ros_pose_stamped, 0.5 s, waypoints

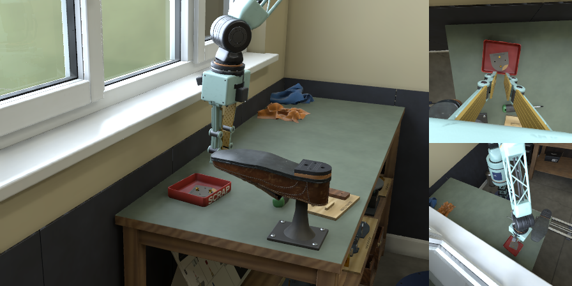R 860 394 912, 6 -4 -100, -43 -90 1, 24. Base. Camera 692 1876 1429, 12 -94 -31, -99 -13 2
pose: {position: {x: 0.8601, y: 0.3939, z: 0.9120}, orientation: {x: 0.975, y: -0.221, z: 0.035, w: 0.012}}
gripper: {position: 0.0241}
base: {forward: 0.0000, left: 0.0000, turn_left: 0.000}

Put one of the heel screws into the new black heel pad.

pose: {position: {x: 0.8848, y: 0.3826, z: 0.8189}, orientation: {x: 0.975, y: -0.224, z: 0.000, w: 0.001}}
base: {forward: 0.0000, left: 0.0001, turn_left: 0.000}
